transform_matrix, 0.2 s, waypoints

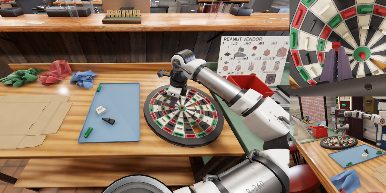R 638 -203 84, 1 0 -100, 83 -56 1, 4. Base. Camera 251 -12 525, 71 -10 -69, -14 -99 0
matrix: 0.561 0.828 0.008 0.638 0.828 -0.561 0.001 -0.203 0.005 0.006 -1.000 0.084; gripper: 0.004
base: 0.000 0.000 0.000

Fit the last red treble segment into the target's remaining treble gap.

matrix: 0.294 0.956 -0.001 0.584 0.956 -0.294 0.003 -0.237 0.003 -0.002 -1.000 0.075; gripper: 0.000
